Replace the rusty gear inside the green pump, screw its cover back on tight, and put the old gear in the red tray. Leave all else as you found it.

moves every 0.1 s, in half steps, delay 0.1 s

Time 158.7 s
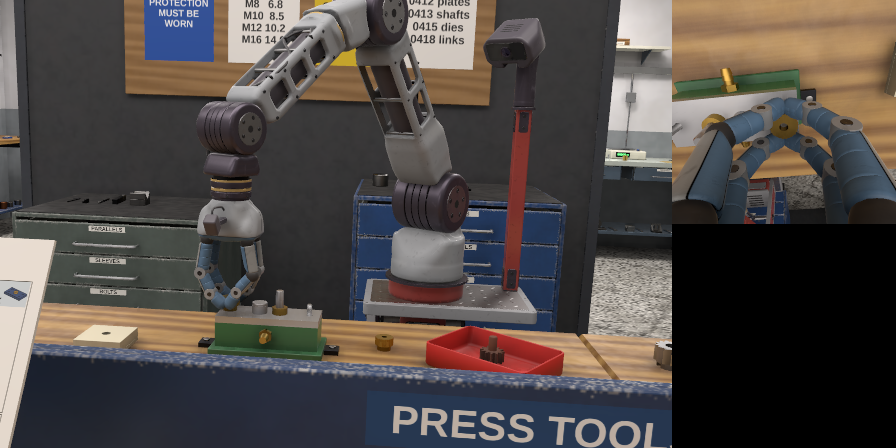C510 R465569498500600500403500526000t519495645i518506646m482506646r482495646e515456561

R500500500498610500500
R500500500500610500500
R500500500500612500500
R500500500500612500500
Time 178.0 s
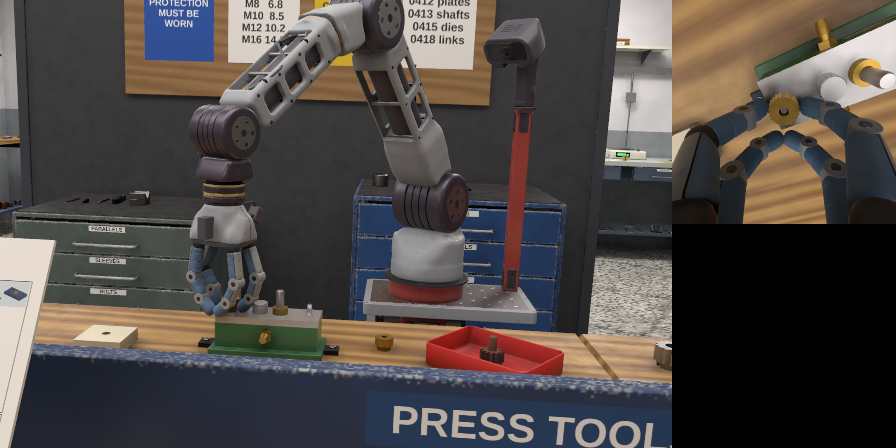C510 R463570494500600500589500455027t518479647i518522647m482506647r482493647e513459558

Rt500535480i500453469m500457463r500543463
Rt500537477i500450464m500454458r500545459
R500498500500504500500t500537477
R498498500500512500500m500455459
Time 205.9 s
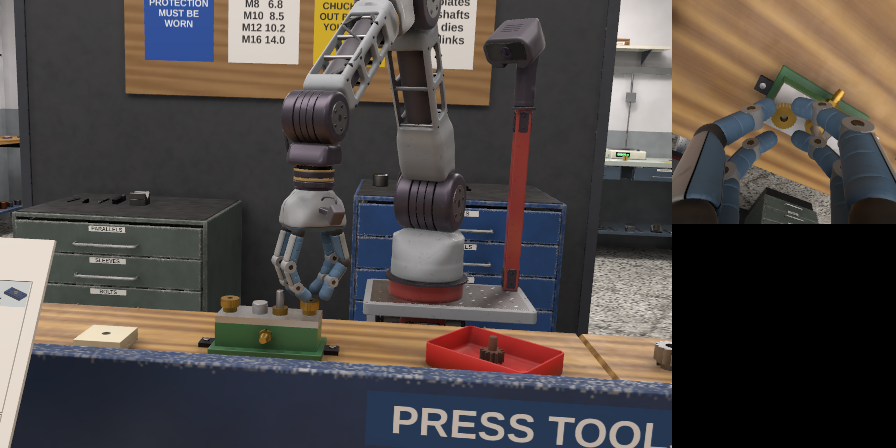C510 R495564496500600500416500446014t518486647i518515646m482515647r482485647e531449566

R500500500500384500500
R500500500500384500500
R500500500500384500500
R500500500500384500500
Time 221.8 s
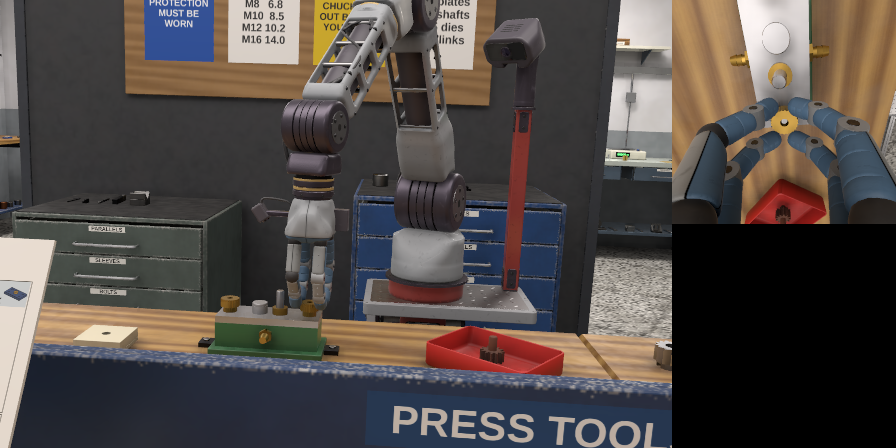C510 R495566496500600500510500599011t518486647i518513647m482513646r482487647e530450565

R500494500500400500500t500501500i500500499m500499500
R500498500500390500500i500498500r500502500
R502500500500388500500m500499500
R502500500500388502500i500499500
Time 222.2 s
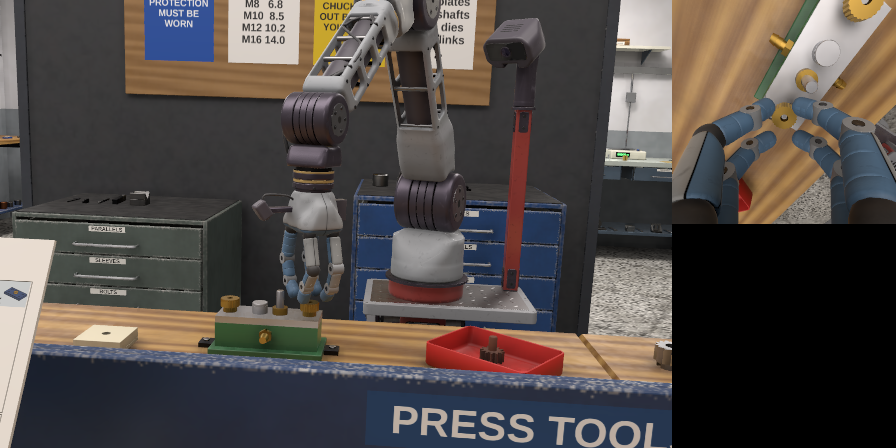C510 R495564496500600500453500588015t518485647i518516647m482516647r482484647e530449566

R500500500500388502500
R500500500502388500500
R500500500502388500500
R500502500500388500500
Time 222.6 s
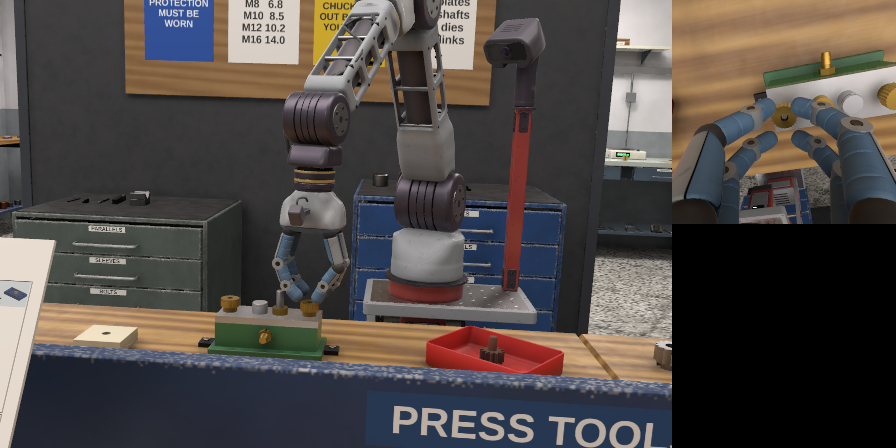C510 R495564496500600500403500524013t518485647i518514647m482515647r482485647e531449566

R500504500500392500500
R500512500500408500500
R500518500500428500500
R498518500500452500500
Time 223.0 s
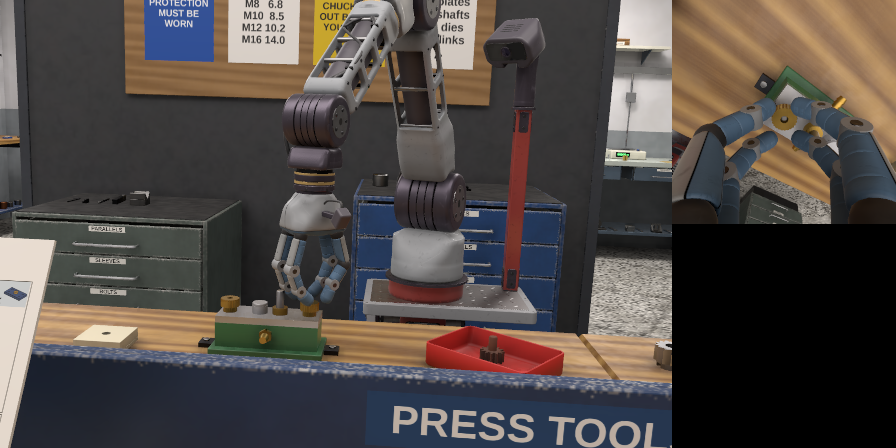C510 R495565496500600500420500440013t518485647i518514647m482515647r482485647e530449566

R500514500500472500500
R500508500500488500500
hold
hold
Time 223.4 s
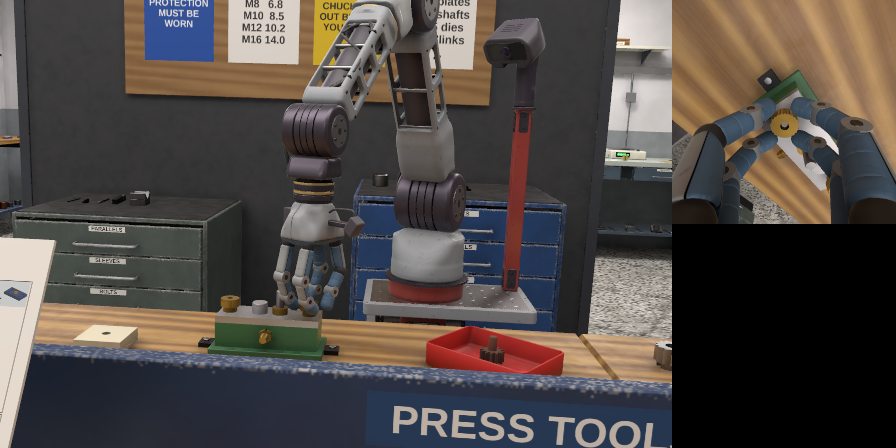C510 R495568496500600500437500422013t518485647i518514647m482515647r482485647e530450564

R500500500
hold
hold
hold
R500502500
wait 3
Rt500504500i500497500m500496500r500504500
R500500502500502500500t500506500i500495500m500494500r500505500
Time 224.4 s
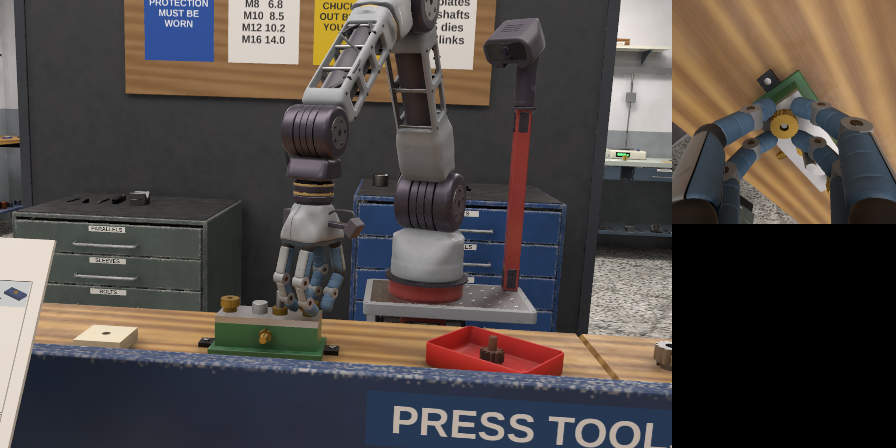C510 R495569496500600500437500422013t518485647i518514647m482515647r482485647e529450564

Rt500506500i500495500m500494500r500506500
R500500500500502500500t500506500i500495500m500494500r500506500
R500500500500506500500t500501499i500494499m500499499r500506499
R500500500500512500500i500494499r500505499
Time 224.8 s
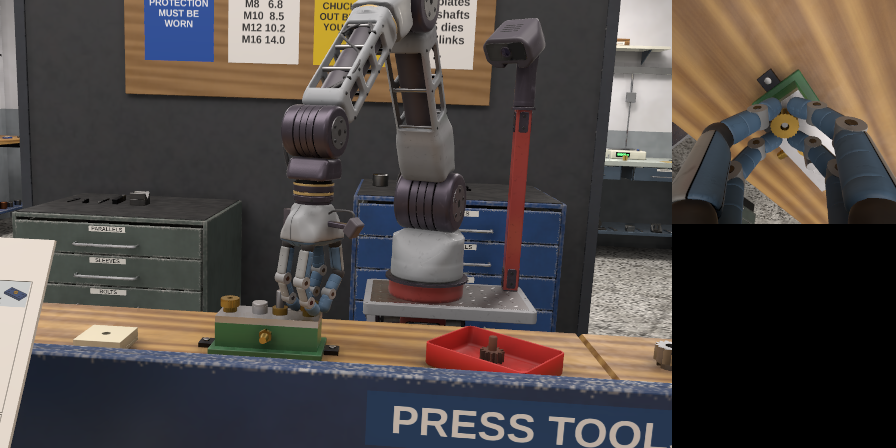C510 R495569496500600500436500423004t518491648i518511647m482510648r482491647e530450564

R500500500500526500500t500506497i500493497m500491496r500507497
R500500500500544500500t500513495i500486493m500482493r500515493
R500500500500570500500t500517492i500479488m500476488r500522488
R500500500500590500500t500516493i500478488m500477488r500522488
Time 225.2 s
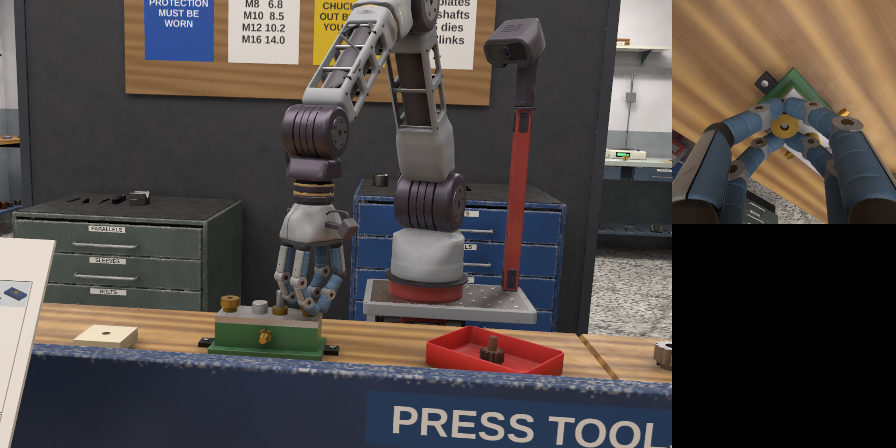C510 R495569496500600500422500437000t519494646i518507646m482507646r482494647e530450564

R500500500500598500500r500522487
R500498500498600500500r500519489
R500498500498600500500
R500498500500600498500m500480489
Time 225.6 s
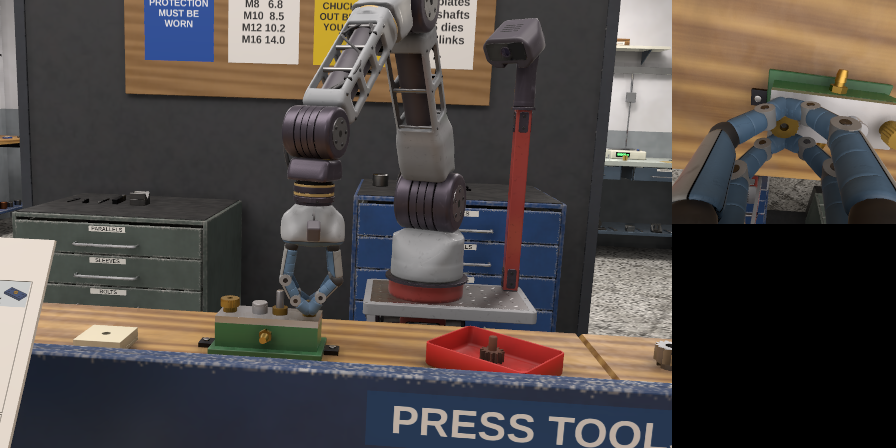C510 R495569496499600500400499502000t520498645i518504645m482503645r482497645e530450564

R500498500500600498500
R500498500500600500500
R500498500500598500500
R500500500500598500500
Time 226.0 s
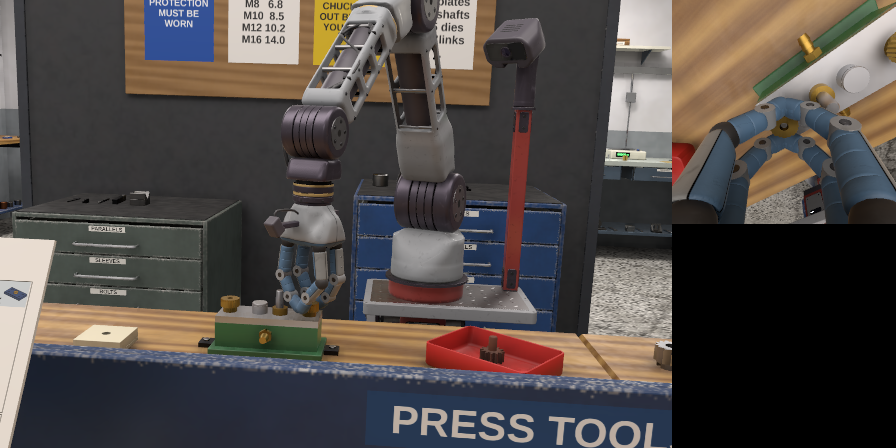C510 R495569496500600500428500570000t520498645i518504645m482503645r482497645e529450564

R500500500500600500500
R500498500500598500500
R500498500500586500500
R500500500500568500500
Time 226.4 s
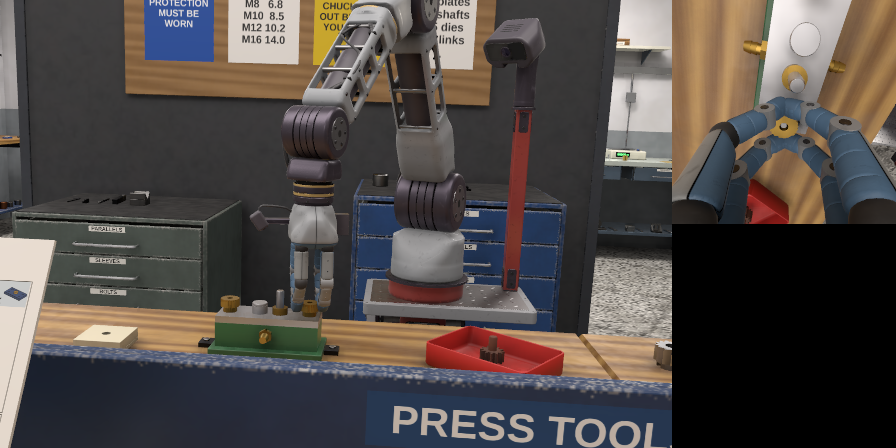C510 R495569496500600500493500600000t520498645i518504645m482503645r482497645e529450564

R500500500500540500500t499513493
hold
hold
hold
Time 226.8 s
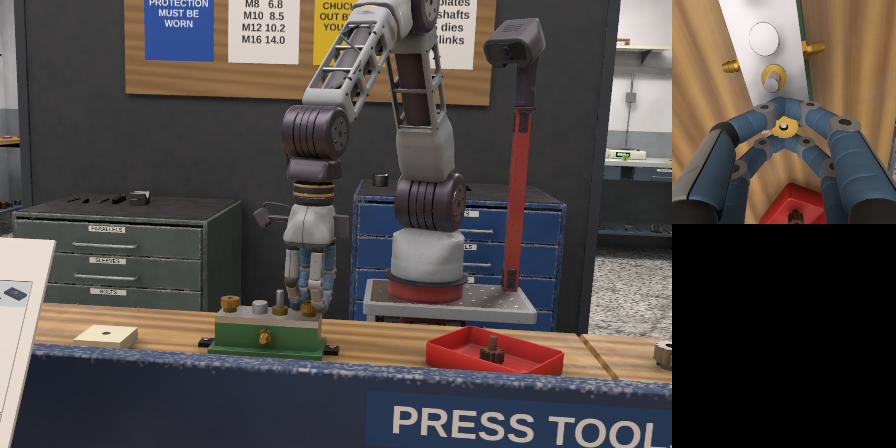C510 R495569496500600501526500597000t520498645i518504645m482503645r482497645e529450564

R500502500t499510494i500484491m500483491r500516491
R502504500t499498498i500498497m500498497r500502497
R504504500t499483501i500514501m500515501r500485501
Rt499479502i500520502m500521502r500479502
R506502499t499479502i500522503m500523502r500478502
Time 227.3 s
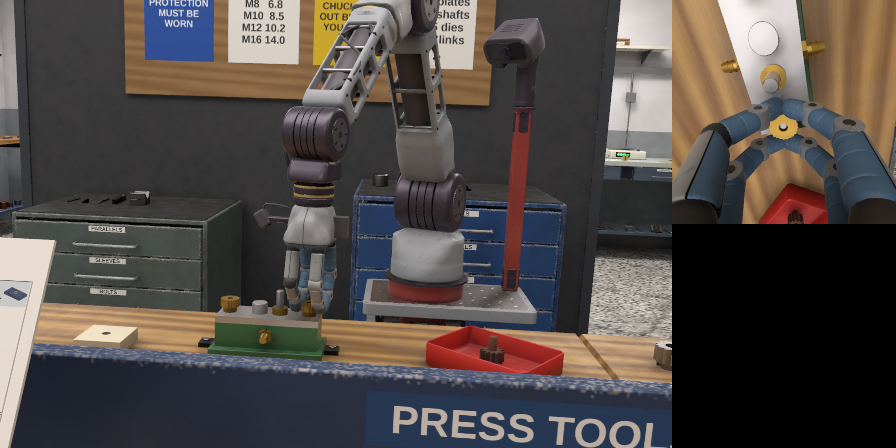C510 R495570496500600500526500597004t519488645i518509644m482509645r482491645e529450564

R508500499t499491501m500513501r500487501
R510500499498492500500t499498500i500504501m500504500r500496500
R510500499498482500500
R512500501500462500500t500501500i500498500m500499500r500501500
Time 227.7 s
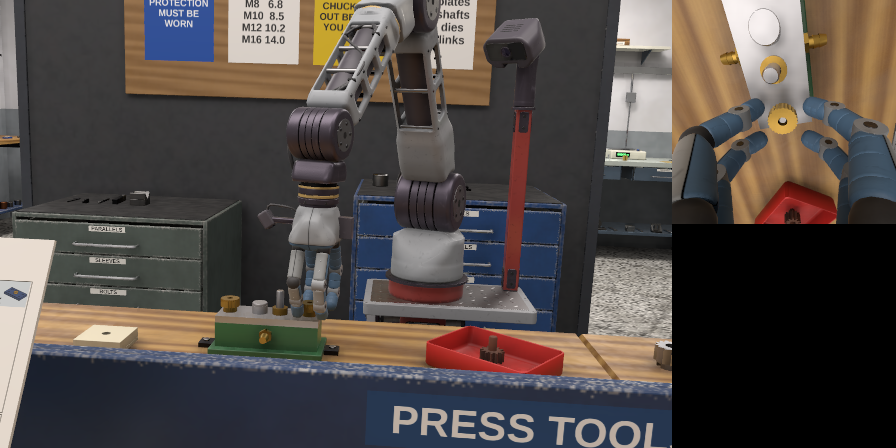C510 R497570496500600500521500598035t518475647i518526647m482525646r482475646e530450564

R512500505502444500500m500499500r500501500
R509500509502432500500
R505500510500428500500
R499500512500426500500
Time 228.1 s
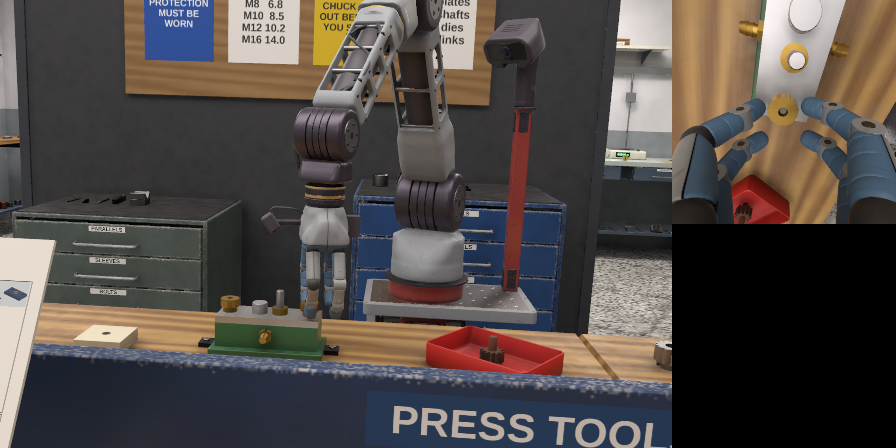C510 R499570497500600500479500598033t518476647i518524647m482524646r482476646e531449564

R495500512500428500500
R493500509500430500500
R493500507500436500500
R496500504500454500500
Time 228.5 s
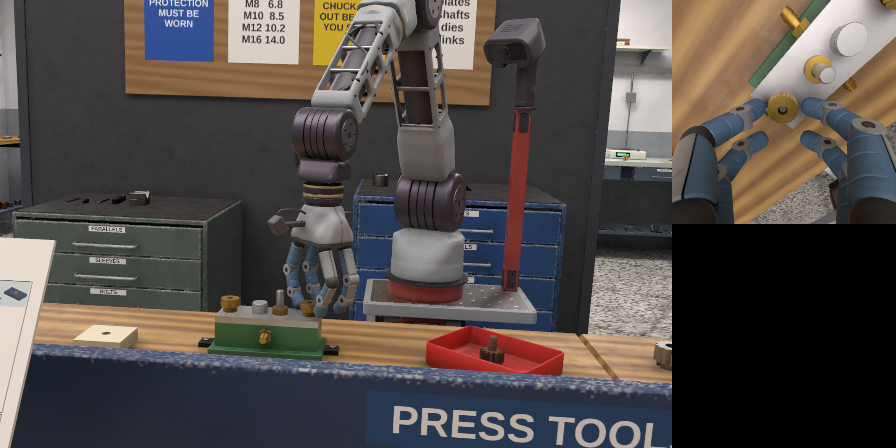C510 R498570499500600500432500573033t518476647i518524647m482524646r482476646e531449566

R498500502500474500500
R498500502500488500500
hold
R500500500
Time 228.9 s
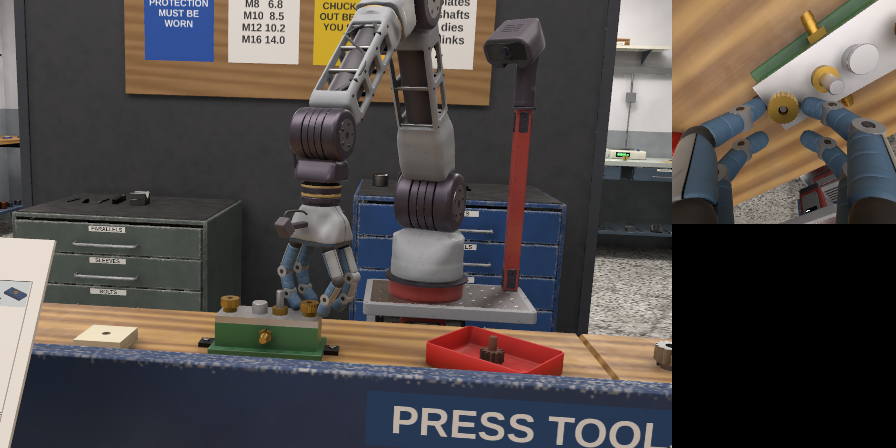C510 R497570500500600500420500560033t518476647i518524647m482524646r482476646e531449566

hold
Rt500502500i500498500m500499500r500501500
Rt500505500i500495500m500496500r500504500
Rt500505500i500495500m500496500r500504500
Rt500505500i500495500m500496500r500504500
Rt500500499i500499500m500496500r500504500
Rt500500499m500496500r500504500
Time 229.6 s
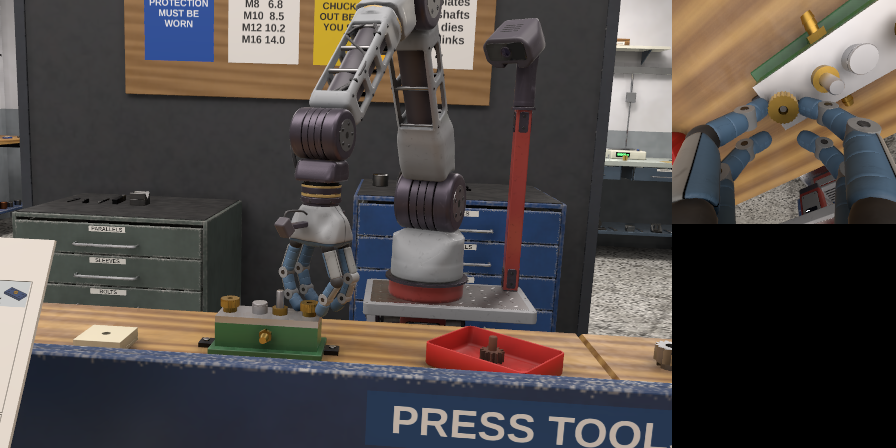C510 R497570500500600500420500560025t518480647i518521647m482521646r482479646e531449566

Rm500496500r500504500
Rm500496500r500504500
Rt500499500m500496500r500504500
Rm500496500r500504500
